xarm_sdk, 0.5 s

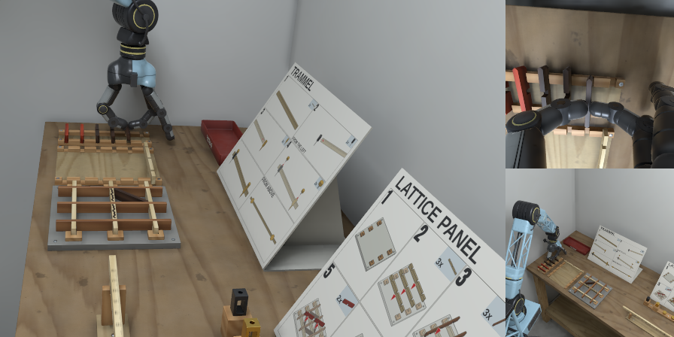R 679 54 23, -2 0 -100, 96 -27 -1, 0, tips 0 -15 158, 30 98 176, 0 9 160, -30 98 175. Camera 115 -1386 569, 51 78 -38, 86 -50 11
arm.set_servo_cartesian([679.2, 53.8, 23.0, -179.2, 0.3, 74.1])
arm.set_gripper_position(3)
arm.move_thumb(0.0, -14.8, 158.2)
arm.move_index(30.3, 97.9, 175.6)
arm.move_middle(0.0, 9.0, 159.9)
arm.move_ring(-30.3, 98.1, 175.3)

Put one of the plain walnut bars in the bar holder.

arm.set_servo_cartesian([679.7, 53.6, 15.0, -179.2, 0.4, 74.1])
arm.set_gripper_position(0)
arm.move_thumb(0.0, -5.9, 153.0)
arm.move_index(30.3, 96.2, 176.2)
arm.move_middle(0.0, -4.0, 152.9)
arm.move_ring(-30.3, 94.0, 176.5)
